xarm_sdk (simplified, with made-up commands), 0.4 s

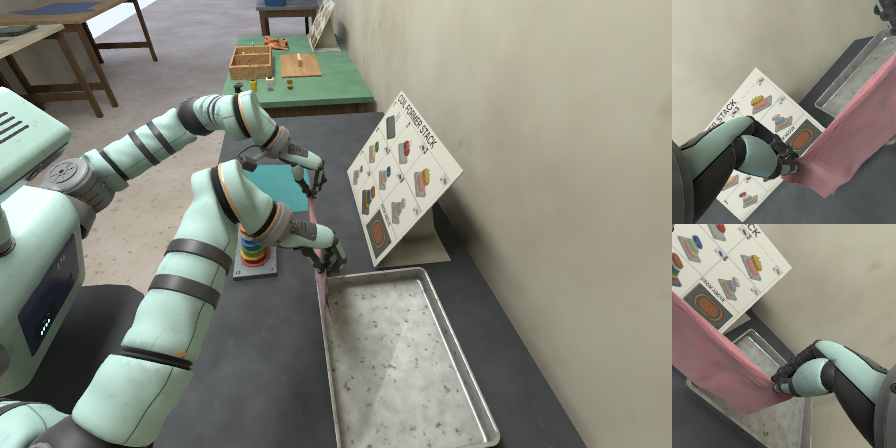R 651 -79 991, 10 -1 -99, 99 -5 10, 0, tips 11 39 104, 18 46 107, 3 52 104. L 655 127 991, 10 -1 -100, -99 5 -10, 0, tips 12 -33 105, 19 -41 105, 3 -41 105. Base. Camera 624 -425 1403, 11 73 -67, 99 -14 0
right.set_servo_cartesian([650.5, -79.0, 991.3, 174.2, 0.0, 87.2])
right.set_gripper_position(0)
right.move_thumb(10.7, 39.3, 104.3)
right.move_index(18.1, 46.2, 106.5)
right.move_middle(3.3, 51.6, 103.6)
left.set_servo_cartesian([654.8, 127.1, 991.2, -174.5, -0.1, -92.8])
left.set_gripper_position(0)
left.move_thumb(12.3, -32.5, 105.4)
left.move_index(19.2, -41.2, 105.3)
left.move_middle(2.9, -41.0, 105.0)
base.move(0.0, 0.0, 0.0)

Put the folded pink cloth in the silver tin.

right.set_servo_cartesian([650.0, -79.2, 991.8, 174.1, 0.1, 87.2])
right.move_thumb(15.3, 60.8, 94.3)
right.move_index(16.1, 27.4, 98.2)
right.move_middle(3.4, 49.6, 102.9)
left.set_servo_cartesian([654.3, 127.2, 991.7, -174.4, -0.1, -92.8])
left.move_thumb(15.5, -58.0, 93.9)
left.move_index(15.1, -25.2, 97.2)
left.move_middle(4.0, -34.0, 100.8)
base.move(8.7, -87.3, 0.0)
